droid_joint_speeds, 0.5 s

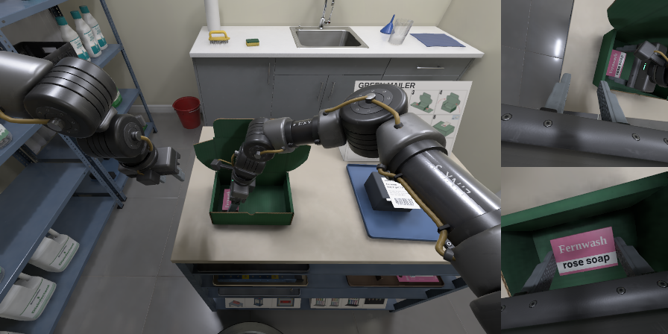R joints 88 -2 -119 77 -44 7 -97, 534 62 907, 1 31 -95, 100 -2 0, 81. L joints 115 35 -114 133 -64 -12 5, 478 200 1092, 34 -13 -93, -1 -99 14, 40. Torso joints 825. Base. Head 0 48. Camera 129 0 1519, 67 0 -74, 0 -100 0

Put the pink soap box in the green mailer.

[-0.01, -0.01, -0.01, -0.01, 0.01, 0.00, -0.01, 0.12, 0.00, 0.00, 0.00, 0.00, 0.00, 0.00, 0.00, 0.64, 0.000, 0.000, 0.000, 0.000, 0.00, 0.00]
